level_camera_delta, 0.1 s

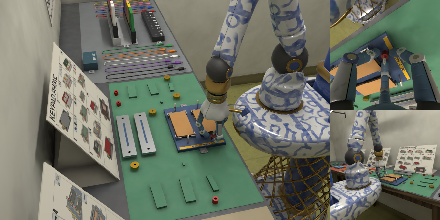R 151 737 807, 1 100 1, -73 1 -68, 23, tips 0 -20 146, 17 9 146, -17 9 147. Base. Camera 768, -1 62 79, 100 1 0

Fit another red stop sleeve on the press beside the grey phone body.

R500500500500500500503t500499500i501500500m499501500 B500500500
